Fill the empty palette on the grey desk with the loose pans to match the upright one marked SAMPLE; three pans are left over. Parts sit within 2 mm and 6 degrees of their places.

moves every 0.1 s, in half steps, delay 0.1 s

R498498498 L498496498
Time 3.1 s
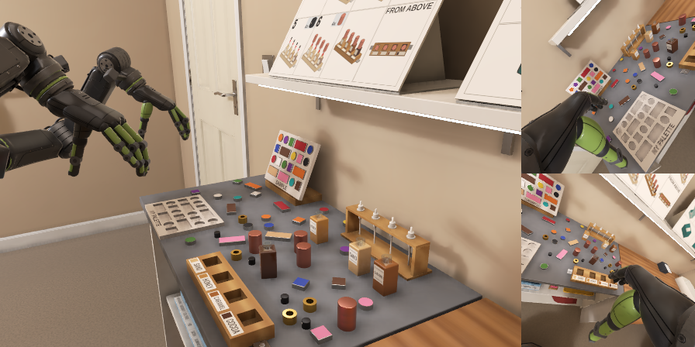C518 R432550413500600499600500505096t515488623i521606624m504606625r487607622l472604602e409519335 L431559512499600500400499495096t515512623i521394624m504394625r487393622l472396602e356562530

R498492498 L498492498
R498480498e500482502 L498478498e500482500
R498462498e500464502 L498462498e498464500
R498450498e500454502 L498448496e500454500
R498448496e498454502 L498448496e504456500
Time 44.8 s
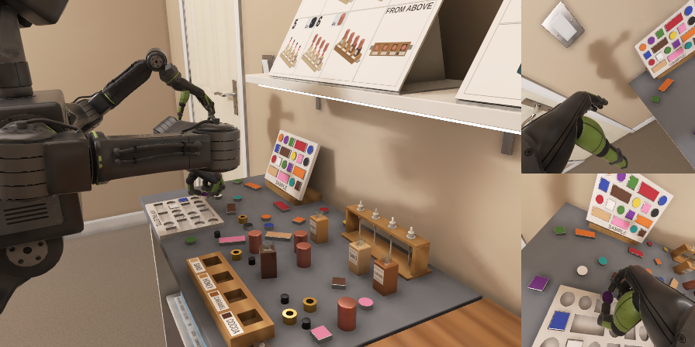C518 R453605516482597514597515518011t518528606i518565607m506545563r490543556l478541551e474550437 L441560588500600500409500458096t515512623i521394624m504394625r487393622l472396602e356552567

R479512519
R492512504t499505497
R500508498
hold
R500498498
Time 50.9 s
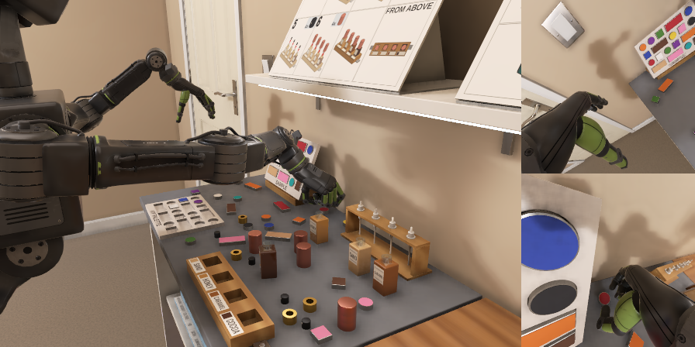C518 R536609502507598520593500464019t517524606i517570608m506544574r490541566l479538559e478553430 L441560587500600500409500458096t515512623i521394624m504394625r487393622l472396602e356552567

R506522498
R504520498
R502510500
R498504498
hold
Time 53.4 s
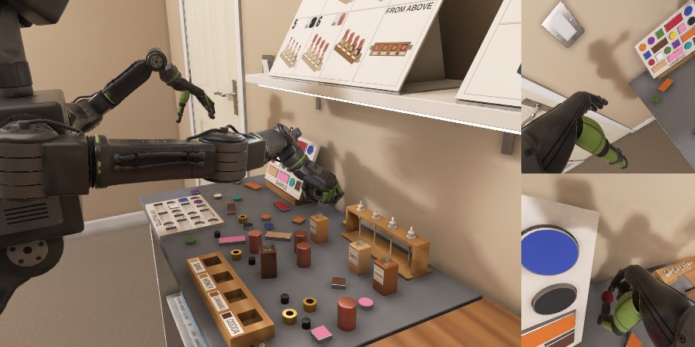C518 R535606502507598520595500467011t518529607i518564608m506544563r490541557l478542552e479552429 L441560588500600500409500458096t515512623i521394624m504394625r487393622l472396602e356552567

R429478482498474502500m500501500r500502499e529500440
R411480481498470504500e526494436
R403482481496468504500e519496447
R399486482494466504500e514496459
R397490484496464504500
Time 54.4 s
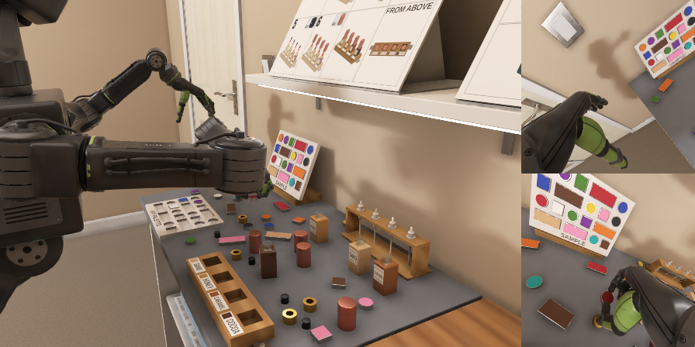C518 R486600496492599513597505524011t518529607i518564608m506545563r490543556l478542551e488549409 L441560587500600500409500458096t515512623i521394624m504394625r487393622l472396602e355551567

R399498522496466502500
R399500528496466502500
R402500532496466502500
R404500539494466500500
R407504547494466500500
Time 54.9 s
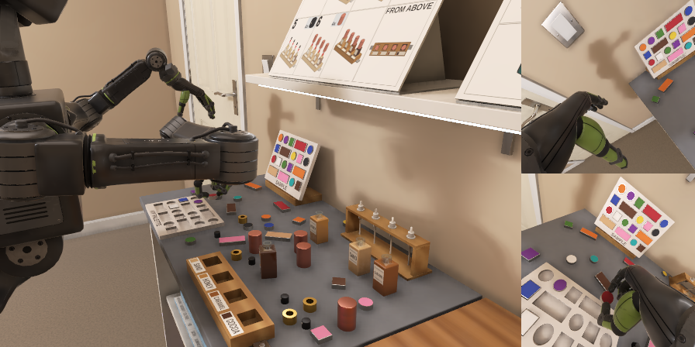C518 R459600503488599505585508553011t518529607i518564608m506545563r490543556l478542551e484549419 L441560587500600500409500458096t515512623i521394624m504394625r487393622l472396602e355551567

R409508551496466500500e464510566
R413512551496468500500
R419514549498470500500
R426516544498472500500e457522552
R442516535498478500500e460538540
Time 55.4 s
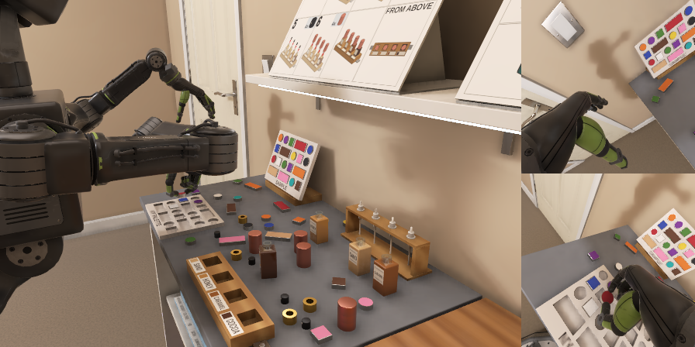C518 R436604516488599497565510575011t518529607i518564608m506545563r490543556l478542551e474550436 L441560588500600500409500458096t515512623i521394624m504394625r487393622l472396602e356552567

R457516524498486498500e466534530
R477514511e479518517
R490512503502498500500e490506509
R496508498
hold
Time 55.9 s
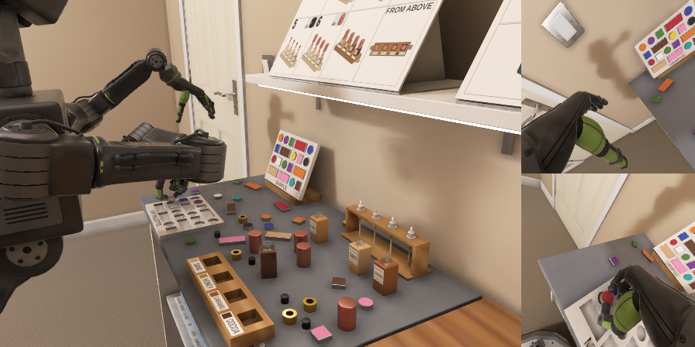C518 R428608521489599494558511581011t518529607i518564608m506545563r490543556l478542551e468556443 L441560587500600500409500458096t515512623i521394624m504394625r487393622l472396602e356552567

R500498498
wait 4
R500500498
R500506500
R500508500
R500506500
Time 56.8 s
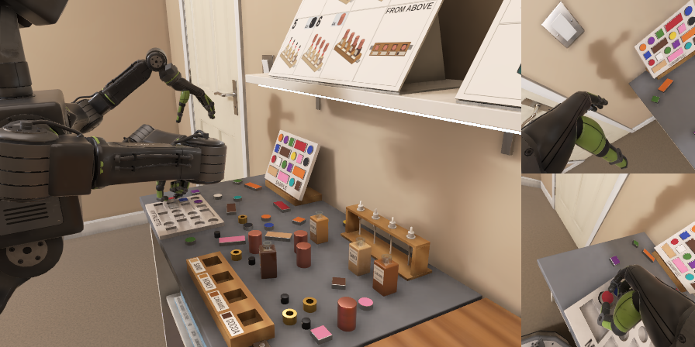C518 R428609522489599495558511580011t518529607i518564608m506545563r490543556l478542551e468557443 L441560587500600500409500458096t515512623i521394624m504394625r487393622l472396602e356552567

R498504500
R496500502
R498498500
R500498498502500502500
R502500496514500507500
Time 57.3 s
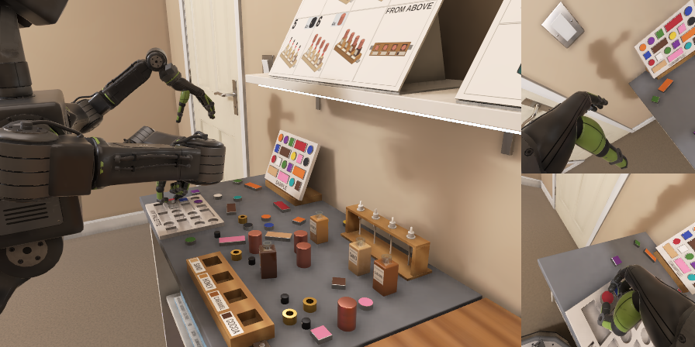C518 R428611522489599495558511581011t518529607i517564608m506545563r490543556l478542551e467557443 L441560587500600500409500458096t515512623i521394624m504394625r487393622l472396602e356552567

R502500494527500513500
R502500494521500509500
hold
R498498498
hold
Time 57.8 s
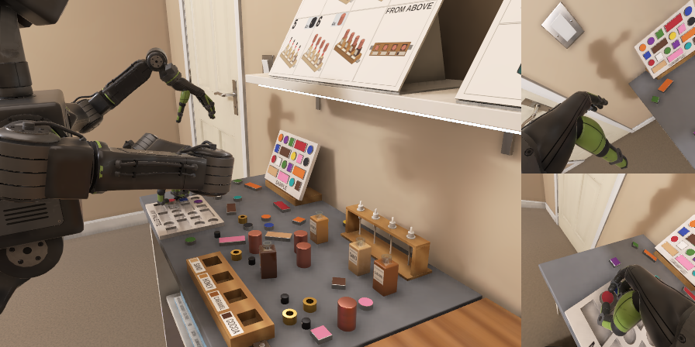C518 R428611522483598508558504581011t518528607i518564608m506545563r490543556l478542551e471561437 L441560587500600500409500458096t515512623i521394624m504394625r487393622l472396602e356552567

hold
hold
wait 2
Rt500503499i501496499
Rt499500500i500499500
Rt500498500i500502500
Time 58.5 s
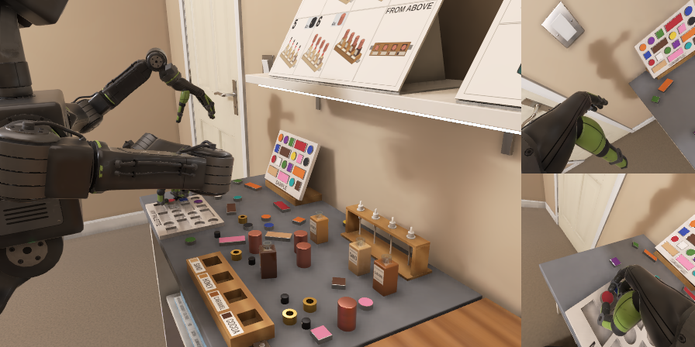C518 R428611522483598507558504581011t518528607i518564608m506545563r490543556l478542551e471561437 L441560587500600500409500458096t515512623i521394624m504394625r487393622l472396602e356552567

Rt500497500
Rt500498500
Rt500500499i500501500m500499504r500499504l500498502
R500494498t500501500m500500506l500499503
R500486498m500500506
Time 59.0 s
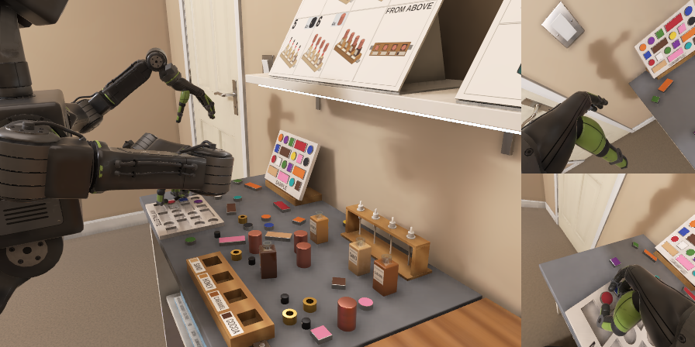C518 R428611522483598507558504581014t518526606i518566608m506544565r490542558l478541552e471561437 L441560587500600500409500458096t515512623i521394624m504394625r487393622l472396602e356552567

R504478496500506500500t499497500i499503499m500499505r500500502l500500502
R511472489500514500500m500499504r500500502
R525468479498522500500m500499504l501498503
R542470466498530500500i500501500r500500502l501498503
R552472459498534500500r500500502l501499504e519494477
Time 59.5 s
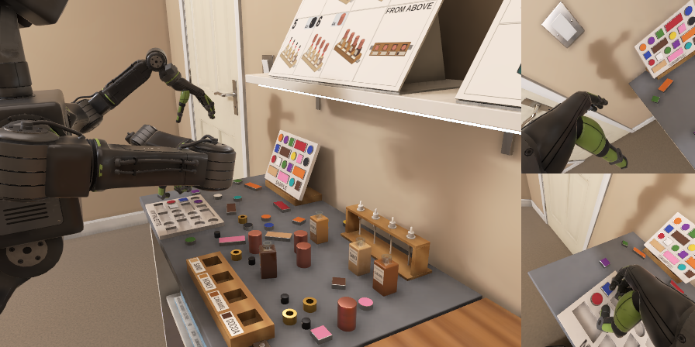C518 R432605519484598509567505574018t517524606i517570607m506543573r490542561l478539556e472558437 L441560587500600500409500458096t515512623i521394624m504394625r487393622l472396602e356552567

R558476455496536500500r500500502l500500502e519496475
R555478451496536500500r500500502
R551480449496536498500l500500501e521474477
R549480447496538500500r500499501e521466477
R547478443496538500500r500499501e521466475
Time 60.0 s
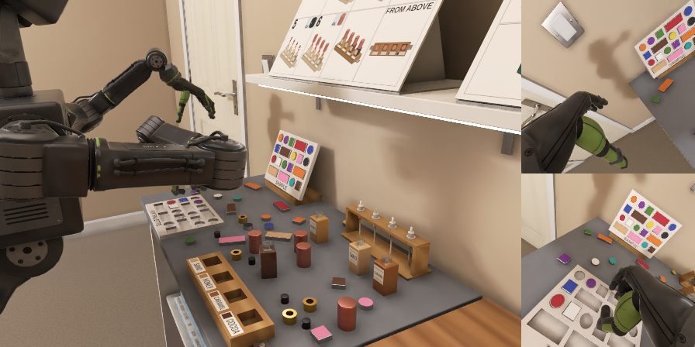C518 R447599507487599511588506547018t517524606i517570607m506543574r490542565l478539559e478555429 L441560587500600500409500458096t515512623i521394624m504394625r487393622l472396602e356552567

R545478441496536500500e522458471
R543478440496536500500r500499501e519444475
R541478440496536500500e516434471 Le498498500
R541478438496536500500e512432471
R541478438498536498500e510436469
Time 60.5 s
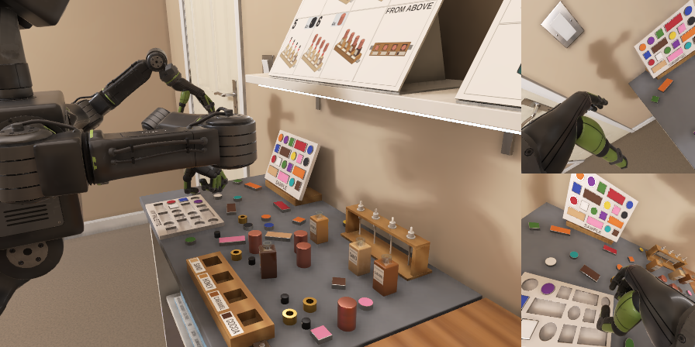C518 R459594492491599512599507515018t517523606i517570607m506543574r490540566l478539560e484542421 L441560587500600500409500458096t515512623i521394624m504394625r487393622l472396602e356552567

R543482440498536498500e510450465
R545484441496536500500e506454468
R549488443496538500500e504458468
R553490447496538500500e502456468
R557494453496536500500e502464468
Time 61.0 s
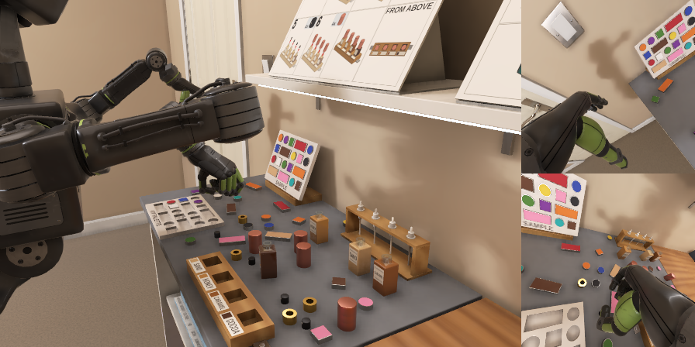C518 R472590476496599512598507480018t517523606i517570607m506543574r490540566l478539560e487528411 L441560587500600500409500458096t515512623i521394624m504394625r487393622l472396602e356551567

R562500458498536500500e499466474
R564504462498536500500e501480476
R566504464496536500500e503496482
R566508466496536502500
R566510466498538500500
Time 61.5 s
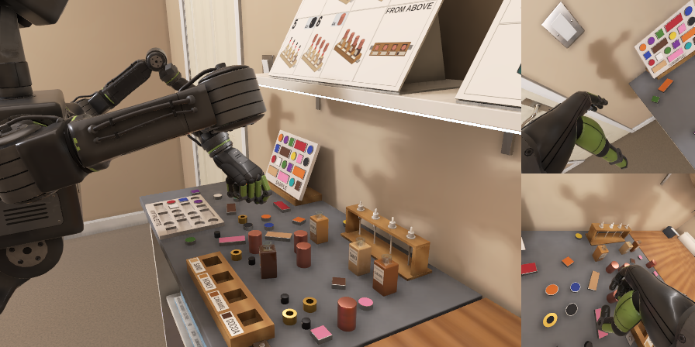C518 R489591466499599511585506448018t517523606i517570607m506543574r490540566l478539560e487522404 L441560587500600500409500458096t515512623i521394624m504394625r487393622l472396602e356551567

R566510466498538500500
R566508464498536500500
R564508462498536500500
R562510458498536500500
R560508455498536502500
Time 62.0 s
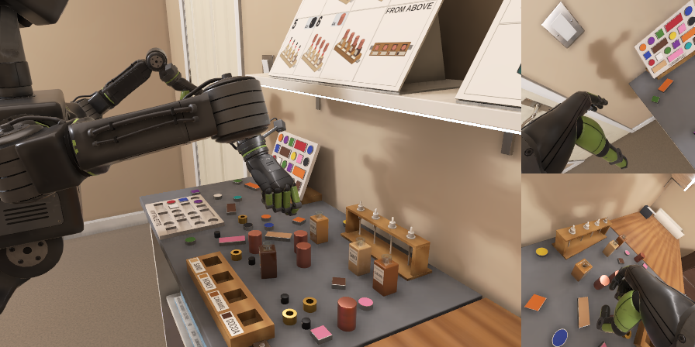C518 R507594458501600509563506422018t517523606i517570607m506543574r490540566l478539560e488525400 L441560587500600500409500458096t515512623i521394624m504394625r487393622l472396602e355551567

R553506447498538502500e501500488
R543506440496538500500e499490488
R536504434496536500500e501496480
R530504430498536500500e502502472
R526504428496536500500
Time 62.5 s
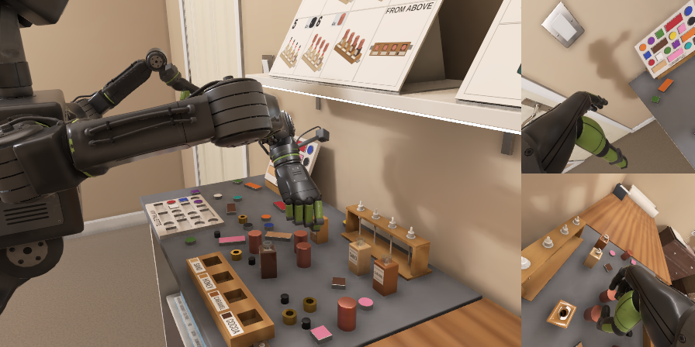C518 R520596442502600505532504406018t517523606i517570607m506543574r490540566l478539560e489526395 L441560587500600500409500458096t515512623i521394624m504394625r487393622l472396602e355551567

R522504427496536502500
R522508427496536502500
R524510429496538502500
R524516437496536502500
R525526447498532502500
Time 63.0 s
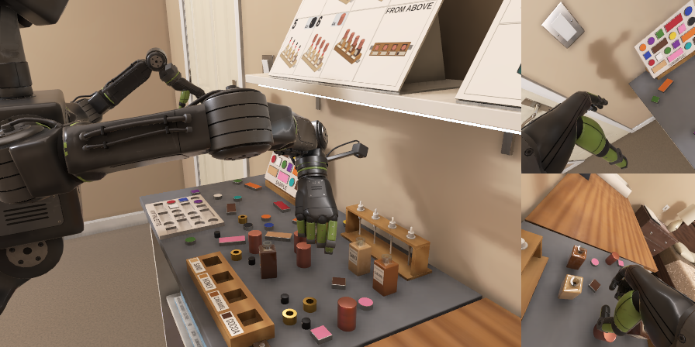C518 R527599424502600502498502400018t517523606i517570607m506543574r490540566l478539560e490529386 L441560587500600500409500458096t515512623i521394624m504394625r487393622l472396602e355551567

R524534461498528502500
R519534475498520500500
R509530487498510500500
R502522494500504500500
R500514498
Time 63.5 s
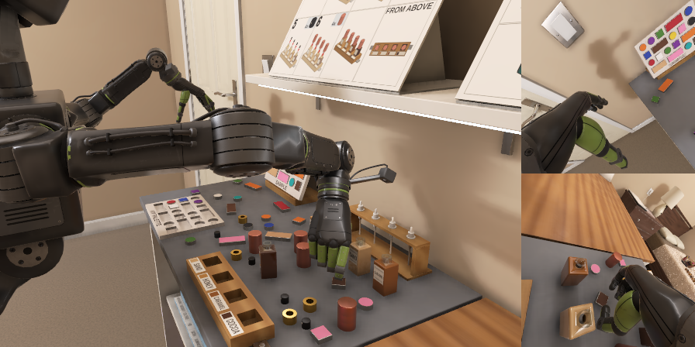C518 R532607416500600500480500402018t517523606i517570607m506543574r490540566l478539560e490535387 L441560587500600500409500458096t515512623i521394624m504394625r487393622l472396602e355551567

hold
hold
hold
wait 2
R496512494
R494524492
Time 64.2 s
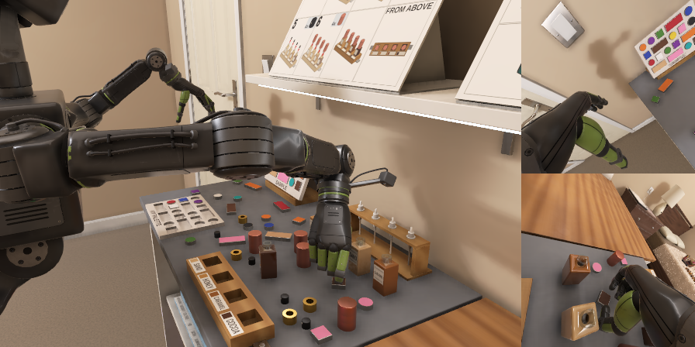C518 R532609417500600500480500402018t517523606i517570607m506543574r490540566l478539560e490536387 L441560587500600500409500458096t515512623i521394624m504394625r487393622l472396602e355551567

R494522492
R498512496
R498506498
hold
hold
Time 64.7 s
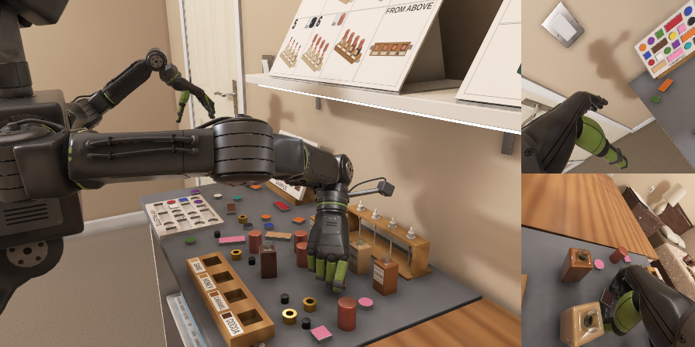C518 R531613416500600500480500402018t517523606i517570607m506543574r490540566l478539560e491538387 L441560587500600500409500458096t515512623i521394624m504394625r487393622l472396602e355551567

Rt501506500i501495500
Rt500507500i500498500
Rt500503499i500498499m500500499r500500499l501501499
Rt500507500i500495500m500500501r500500501
Rt500498500i500498500m499500500r500500499
Rt500500499i500496499m500500498r500500498l500500499
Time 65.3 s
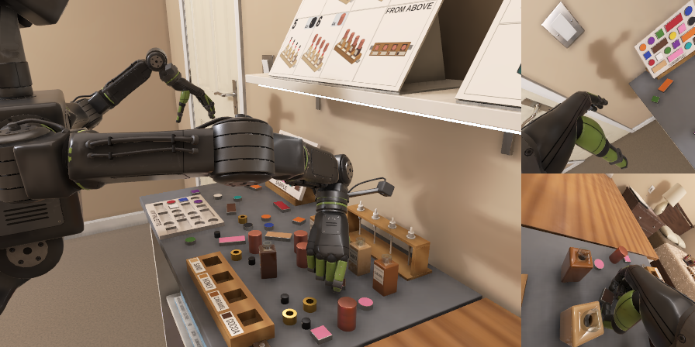C518 R531613416500600500480500402011t517529606i517567607m506543574r490540566l479539559e491539387 L441560587500600500409500458096t515512623i521394624m504394625r487393622l472396602e355551567

Rt501502497i501494497m500500497r500500497l500500497
R500494498t500501499i500498499m500500497r500500497
R500486498t501504499i501496499m500500497r500500497l500500498
R500474498i501495499m500500497r500500497l500500498
R498468498t500505498i501494498m500500497r500500497l500501498
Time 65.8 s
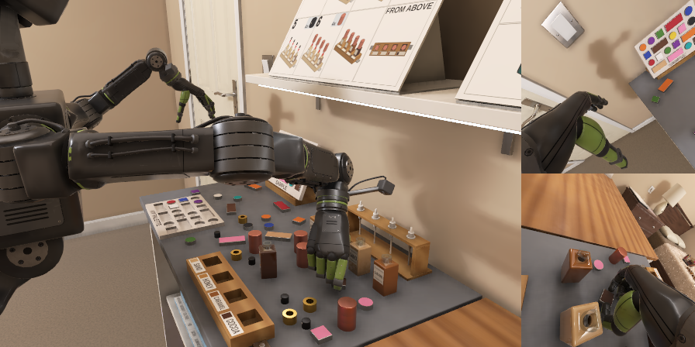C518 R531613416500600500480500402011t517528606i518565607m506543571r490540563l479540556e490538387 L441560587500600500409500458096t515512623i521394624m504394625r487393622l472396602e355551567

R498476498t500506498i501493498m500500497r500500497l501501498
Rt500507497m500500497l500501498
Rm500500497r500501498l500501498
hold
R500496496m500501498r500501498l500501498
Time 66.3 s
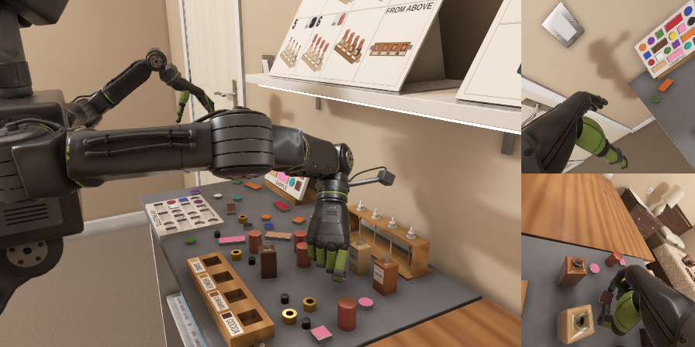C518 R531608416500600500480500402011t518528607i518565608m506543565r490540558l478541553e490536386 L441560587500600500409500458096t515512623i521394624m504394625r487393622l472396602e355551567

R498488494500494498500
R495476488500488498500
R490468472502480498500i501493496m500501499r499502499
R482464461502472498500
R469462480502468496500
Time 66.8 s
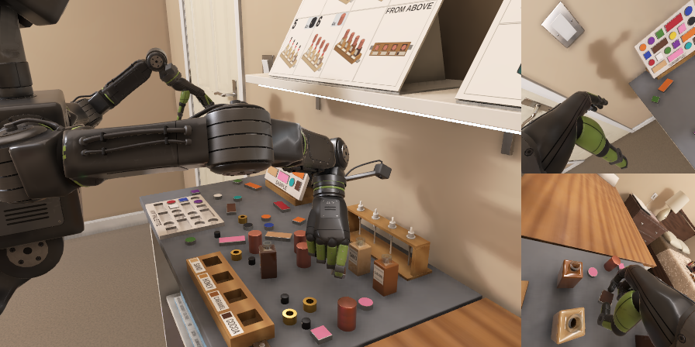C518 R530604413501600500488500401011t518528606i518565608m506545563r490542556l478542551e490532380 L441560588500600500409500458096t515512623i521394624m504394625r487393622l472396602e355551567

R457462510502466496500
R454468539502464496500
R457476554502464496500e497472510
R459480560504464498500e499476520
R459480560504464498500
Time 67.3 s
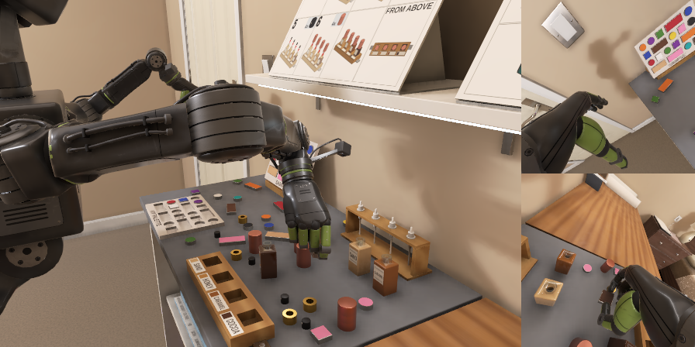C518 R520595417505600503520502402012t518528607i517565608m506545563r490543556l478542551e487525373 L441560587500600500409500458096t515512623i521394624m504394625r487393622l472396602e355551567

R459482558504464498500
R461482558504464498500t500506498
R461482558504466498500
R459482560504466498500
R457484558504464498500
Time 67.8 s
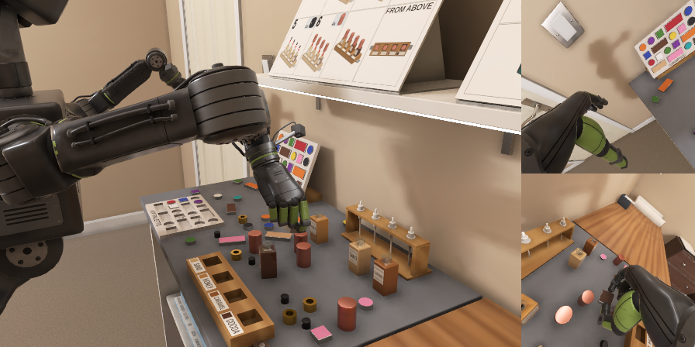C518 R509591434506600508551504414012t518528607i518565608m506545563r490543556l478542551e487520380 L441560587500600500409500458096t515512623i521394624m504394625r487393622l472396602e355551567

R457486556504464498500
R455490555506464500500
R451496555506464500500
R449502549504464498500
R445506547504464500500
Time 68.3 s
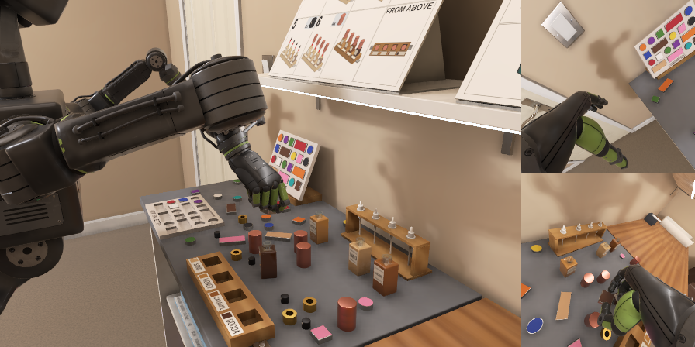C518 R497588450504599513577506436012t518528607i518565608m506545563r490543556l478542551e487518388 L441560587500600500409500458096t515512623i521394624m504394625r487393622l472396602e355551567

R442508545506464500500e498496532
R442512541506464500500
R442514537506464500500
R440516537506464502500
R438516538504464502500
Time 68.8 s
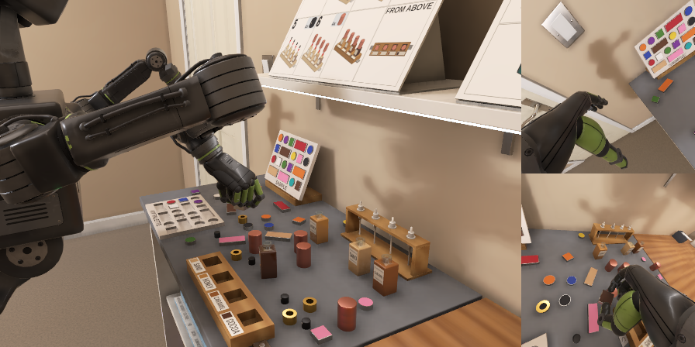C518 R482591462499598517594507465012t518528607i518565608m506545563r490543556l478542551e487518396 L441560587500600500409500458096t515512623i521394624m504394625r487393622l472396602e356551567

R436516534504464500500
R435514528506466500500
R433514520506466502500
R431516512504464502500
R428520508504464502500
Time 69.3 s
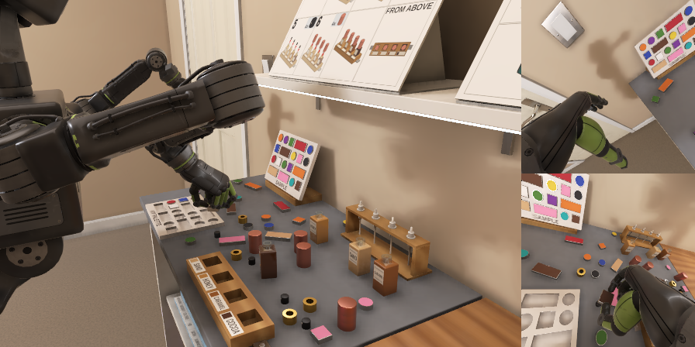C518 R465596471492598520600508498012t518528607i518565608m506545563r490543556l478542551e486521405 L441560588500600500409500458096t515512623i521394624m504394625r487393622l472396602e356551567

R430522510504464502500
R435526512504464502500
R439526513504466502500
R445524513504470502500
R453522511502478502500
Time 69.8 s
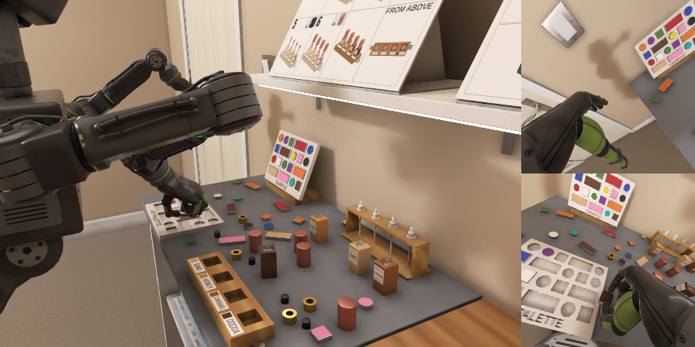C518 R448602474485597519596509528012t518528607i518565608m506545563r490543556l478542551e485526413 L441560587500600500409500458096t515512623i521394624m504394625r487393622l472396602e356551567

R464520508502486502500
R478516505502492502500
R490514501
hold
hold
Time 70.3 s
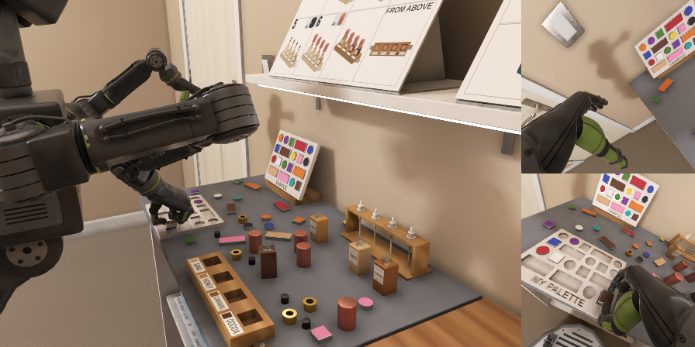C518 R438608477481596518590510543012t518528607i518565608m506545563r490543556l478542551e484530419 L441560587500600500409500458096t515512623i521394624m504394625r487393622l472396602e356551567

hold
R500498498t499507497
hold
hold
hold
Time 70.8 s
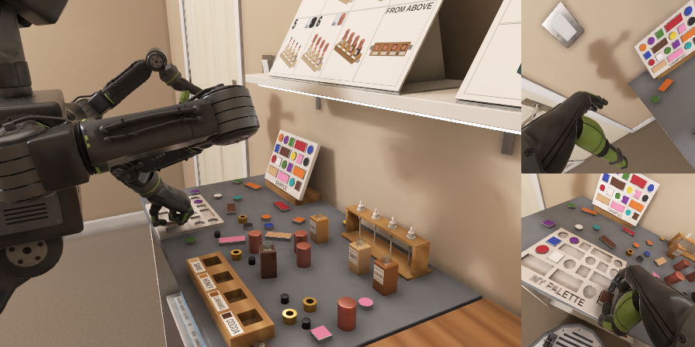C518 R438608477481596518590510542012t517528607i518565608m506545563r490543556l478542551e484531419 L441560587500600500409500458096t515512623i521394624m504394625r487393622l472396602e356551567

R500502498498498498500
R502506498494498498500
R502506498496498500500
R500506498
R500504500
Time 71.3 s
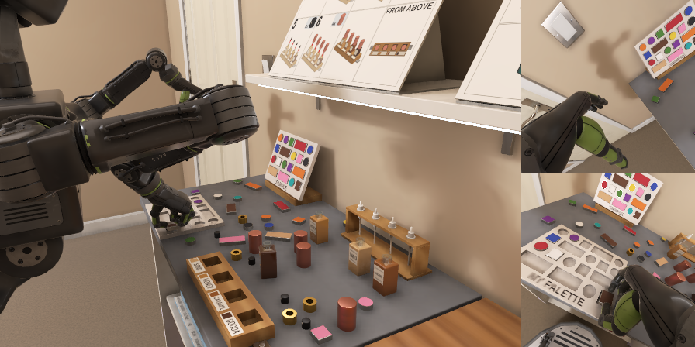C518 R439610477481597516590511543012t517528607i518565608m506545563r490543556l478542551e484531420 L441560587500600500409500458096t515512623i521394624m504394625r487393622l472396602e356551567

R500500504e493494510
R500500504e498494506
R500500500502500498500
R502504496512500495500
R500504492522500495500
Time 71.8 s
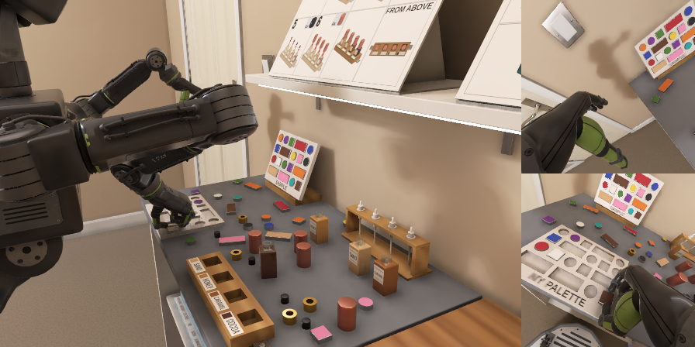C518 R439611478482597517590509543012t516528607i518564607m506545563r490543556l478542551e484531420 L441560587500600500409500458096t515512623i521394624m504394625r487393622l472396602e356551567

R500502494518500497500
hold
hold
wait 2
Lm500501500
Li498500500m500515500r500508501l500501501
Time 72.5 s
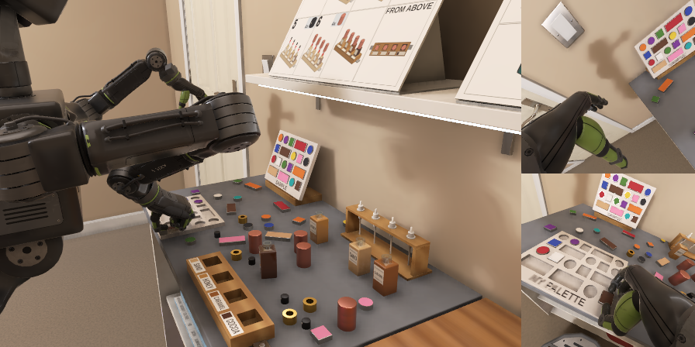C518 R439611477483595526590504544012t517528607i518564607m506545563r490543556l478542551e485534419 L441560587500600500409500458096t515512623i521394624m504394625r487393622l472396602e356551567

Li496500500m500547485r500538496l502520507
Li495500500m501554465r502562471l505552498
Lm502540454r502552451l507562471
Li498500500m502516466r503524452l505539452
Ll502512465
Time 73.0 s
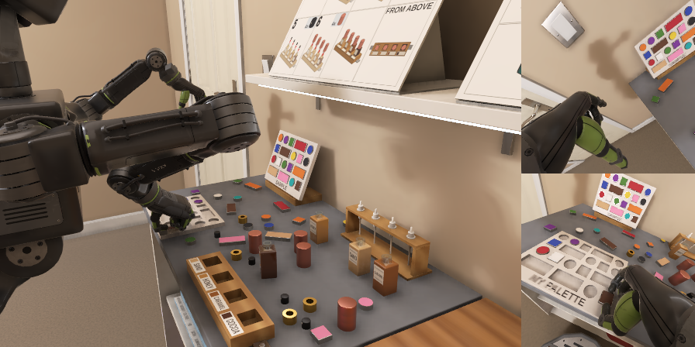C518 R439611477483595526590504544012t517528607i518564607m506545563r490543556l478542551e485534419 L441560587500600500409500458072t515512623i516396624m505454584r490459583l478459587e356551567

Lm501501495l500499484
hold
Rt500504498i500497499 Lm500500499r500500499l500499497
Rt500499500i500499500
Rt500498500i500502500
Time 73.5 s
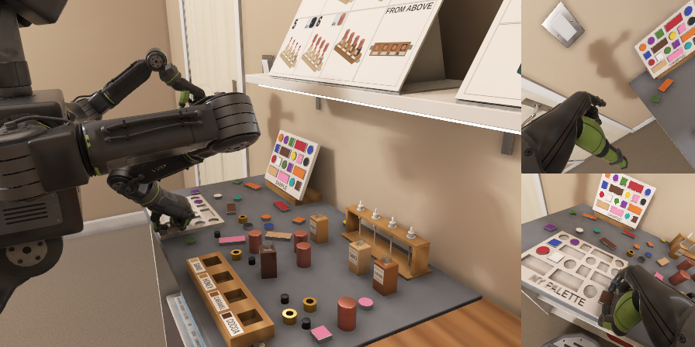C518 R439611477483595526590504544012t517528607i518565608m506545563r490543556l478542551e485534419 L441560587500600500409500458072t515512623i515394624m506456575r490460566l478461560e356551567

hold
Rm500499502r500499502l500499501
Rm500499506r500499504l500498504
R498494498t501501499m500498507l501497504 L500498494t500489502i500511502
R498486498m500499507r500499506l501499505 L501500486
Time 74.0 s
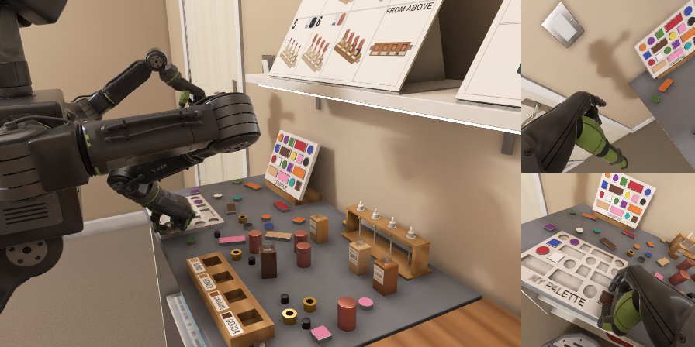C518 R439611477483595526590504544014t517526607i518566607m506544567r490542559l478540553e485534419 L441560587500600500409500458071t515512623i515395624m506456574r490460566l478461560e356551567

R504474494t500498499i499504500m500500505r500500504 L504506472t500487501i500513500
R515460489498500498500m500500504r500501503l500500503 L508512456t500491496i500511492
R535448478494500496500r500500502 L512518433t500491492i500511487
R558438467494500496500m500500501l500500502 L519524411t500490486i501511484
R572434458494500496500 L528520396t501490486i501510490
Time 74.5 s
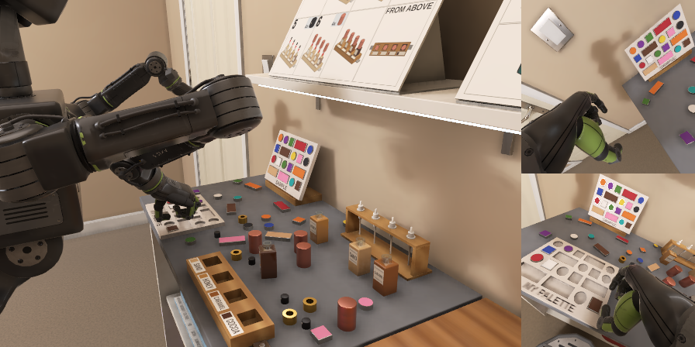C518 R443604475485596524590503544017t517524606i517570608m506543574r490542564l478539558e486526414 L443563579500600500409500458042t515494621i515417618m506456574r490460566l478461560e355552567

R578434456492500494500r500499501l501500501 L538506394t501488489i501510495
R578436454492500494500 L546490399t500495497i500499500
R577440452492500494500r500499501e482450387 L555480407t500490497i501508497m500500498r500500498l501500498
R577446446492500494500e476464389 L561480410t500497499i500503499m500501500r499500500l501500500
R577452438492500494500e472480389 L561492408i500503500r500500501e599496482
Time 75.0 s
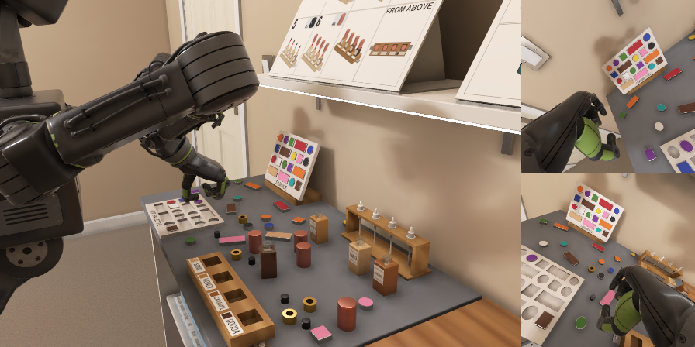C518 R465586462490598517590502544018t517524606i517570608m506543574r490540566l479539560e485511384 L456564550500600500409500458019t516477607i517430607m506456573r490460565l479461559e373558566

R574458432492500494500e470492392 L563508408500494502500t501500500m500500501r500500501e585476483
R570462426492498494500e466504396 L563520410498480500500i500503499l500500499e585464481
R568462422492500494500e460512400 L570524418498470500500t501493498i502509497m500500497r500500497l500500497e589460471
R564460420492500494500e457518406 L576526424500468500500t499500500i500499500m499500500r499500500l500501500e592456463
R560458419492500494500e455522414 L576534430500468500500t499501500m500500501r500500501l500500501e590456455
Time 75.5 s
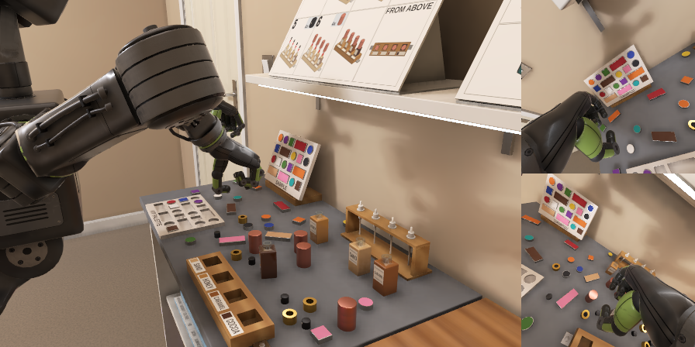C518 R485575443494599510590501544018t517524606i517570608m506543574r490540566l479539560e476510355 L474568527499600500417499444012t517473605i518436606m506457573r490460564l479461558e398552560

R558456419492500494500e456526424 L570546434500466498500t500503501e585472447
R556456419492500494500e458530434 L558558435500466498500e579490441
R554456419490500495500e461530444 L544570433500466498500e569492438
R546460421492500494500 L534578434500466498500e563496438
R534470426494500496500 L528584434500466500500e560510431
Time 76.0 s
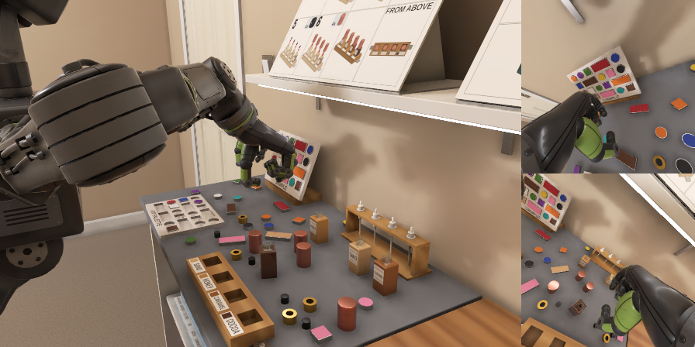C518 R501564421499600502590500544018t517524606i517570608m506543574r490540566l479539560e464517335 L491583509499600500439500421018t517476606i517430607m506457574r490460566l479461560e421545546

R518482437 L524580437498468500500e554520429
R503492452498500498500 L521576443500470498500e546528429
R494496470 L516568455500474498500
R495494488 L510552467500482498500
L505540482500490500500
